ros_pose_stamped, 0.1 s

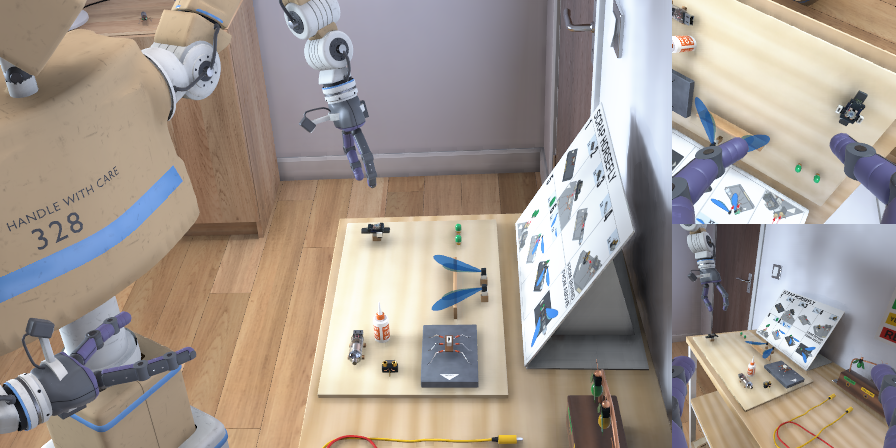R 324 -120 329, 19 98 -7, 97 -17 15, 126, tips 0 -74 146, 0 74 147. L 188 514 188, 32 -11 -94, -77 55 -32, 60, tips 0 42 147, 0 -35 147. Base. Camera 1080 -645 1030, -54 64 -54, 80 59 -10
right_pose: {position: {x: 0.3241, y: -0.1199, z: 0.3291}, orientation: {x: -0.527, y: -0.508, z: -0.557, w: 0.393}}
right_gripper: {position: 0.1261}
right_thumb: {thumb_x: 0.0000, thumb_y: -0.0744, thumb_z: 0.1461}
right_index: {index_x: 0.0000, index_y: 0.0736, index_z: 0.1467}
left_pose: {position: {x: 0.1876, y: 0.5138, z: 0.1881}, orientation: {x: -0.458, y: 0.872, z: -0.125, w: 0.116}}
left_gripper: {position: 0.0604}
left_thumb: {thumb_x: 0.0000, thumb_y: 0.0424, thumb_z: 0.1465}
left_index: {index_x: 0.0000, index_y: -0.0346, index_z: 0.1470}
base: {forward: 0.0000, left: 0.0000, turn_left: 0.000}

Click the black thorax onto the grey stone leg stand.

right_pose: {position: {x: 0.3241, y: -0.1198, z: 0.3290}, orientation: {x: -0.526, y: -0.508, z: -0.557, w: 0.393}}
left_pose: {position: {x: 0.1784, y: 0.5446, z: 0.1603}, orientation: {x: -0.329, y: 0.937, z: -0.023, w: 0.115}}
left_gripper: {position: 0.0536}
left_thumb: {thumb_x: 0.0000, thumb_y: 0.0364, thumb_z: 0.1465}
left_index: {index_x: 0.0000, index_y: -0.0336, index_z: 0.1470}
base: {forward: 0.0001, left: 0.0002, turn_left: 0.000}
